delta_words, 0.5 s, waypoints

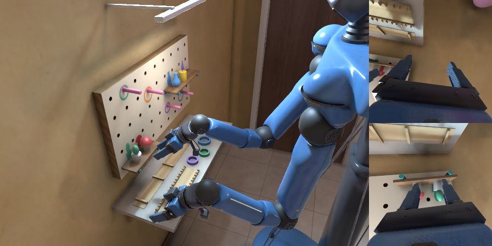R -137 726 910, -76 64 11, -14 0 -99, 56. L -115 771 656, -70 64 32, -41 0 -91, 90. Base. Camera 949, -2 54 84, 100 5 0

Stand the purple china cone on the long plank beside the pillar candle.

R right 75 down 46 away 171 ccw 4 tipleft 2 open 3 L away 1 tipaway 0
